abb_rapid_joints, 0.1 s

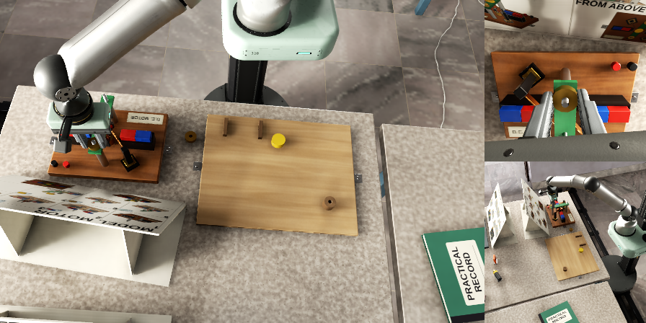R joints 17 45 -42 84 32 63 116, 469 -405 119, 0 0 -100, -1 -100 0, 27. Torso joints 486. Base. Camera 911 -157 923, -43 8 -90, 5 100 6
MoveAbsJ [17.1,45.0,-41.8,84.0,32.0,63.1,115.5], vmax, fine, tool0;
g_MoveTo 27.0;
Set_torso [486.4];
Set_base [0.0,0.0,0.0];

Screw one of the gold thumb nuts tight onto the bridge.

MoveAbsJ [17.0,45.1,-42.0,84.0,32.1,63.1,115.9], vmax, fine, tool0;
g_MoveTo 43.0;
Set_base [0.0,0.2,0.0];
